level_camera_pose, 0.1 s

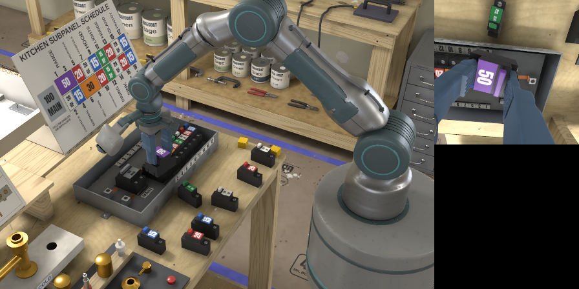R -182 1056 1280, 0 100 0, -65 0 -76, 45. Base. Camera 2065, 0 62 79, 100 0 0
R454764570500600500435500424045 B500500500

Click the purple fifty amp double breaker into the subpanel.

R451764576500600500476500403041
